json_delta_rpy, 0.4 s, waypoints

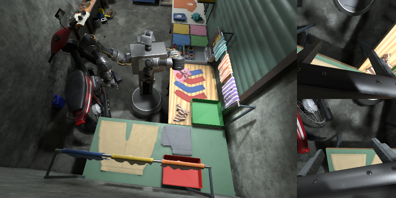R 336 -404 1114, 0 0 -100, 0 100 0, 110. L 313 -36 1098, 0 0 -100, 0 100 0, 110. Base. Camera 1123 -168 2278, -47 8 -88, 14 99 2

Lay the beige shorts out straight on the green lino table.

{"right": {"position": {"x": 0.5, "y": -1.3, "z": -0.7}, "rotation": {"roll": 0.1, "pitch": 0.1, "yaw": 0.0}}, "left": {"position": {"x": 1.4, "y": -1.4, "z": -0.3}, "rotation": {"roll": 0.1, "pitch": 0.1, "yaw": 0.0}}, "base": {"forward": 118.1, "left": -8.9, "turn_left": -9.0}}
